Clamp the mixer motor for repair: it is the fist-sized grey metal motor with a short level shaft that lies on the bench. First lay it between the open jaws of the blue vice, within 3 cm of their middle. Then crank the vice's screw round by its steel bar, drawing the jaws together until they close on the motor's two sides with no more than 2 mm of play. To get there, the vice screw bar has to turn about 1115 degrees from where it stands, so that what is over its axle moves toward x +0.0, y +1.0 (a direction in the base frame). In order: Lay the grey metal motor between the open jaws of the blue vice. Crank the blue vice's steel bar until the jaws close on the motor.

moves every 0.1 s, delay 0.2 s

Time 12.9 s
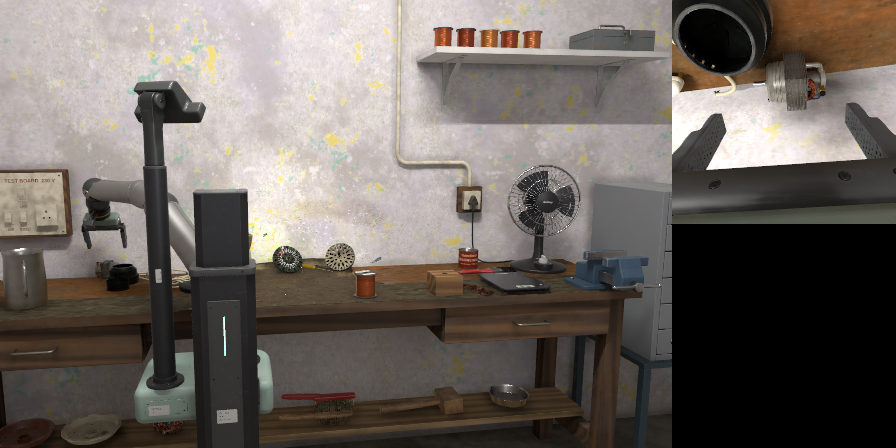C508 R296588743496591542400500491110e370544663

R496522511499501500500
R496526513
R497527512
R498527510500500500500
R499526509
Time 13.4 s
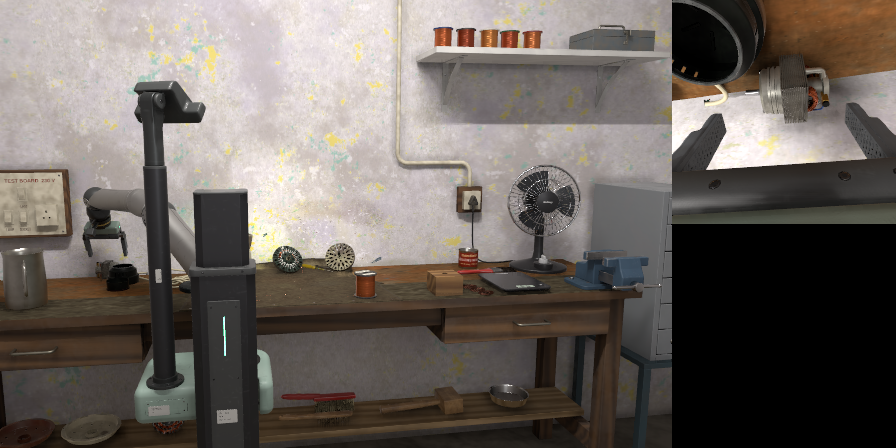C508 R295597748497591541400500493110e366551666

R499524508
R499521507
R499516505
R500510504
hold
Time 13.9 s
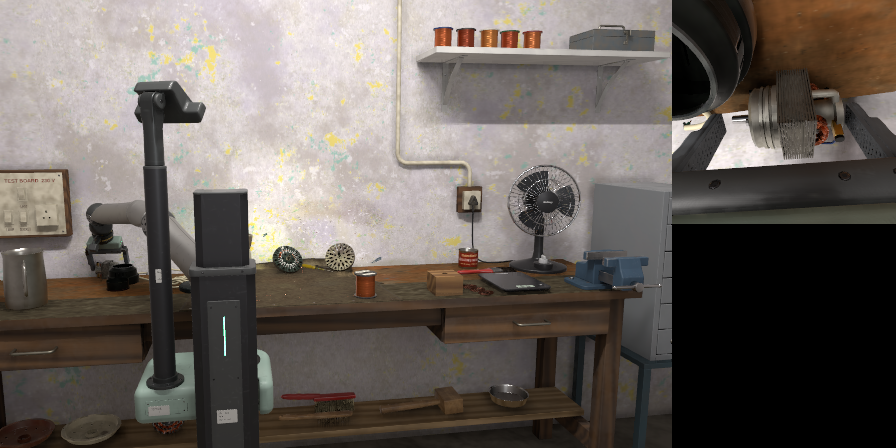C508 R294611753497591541400500493110e365558670

hold
hold
hold
R500501500500500500460
R500500500500500500460
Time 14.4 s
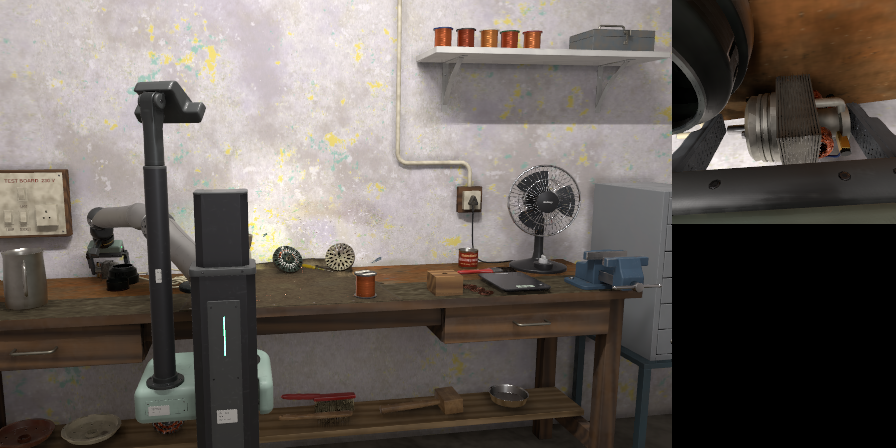C508 R294614754497591541400500493110e364559670

R500500500500500500460
R500500500500500500490
R500500500500500500490
R500500500500500500490
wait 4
R500494500
R500486500
R500472500
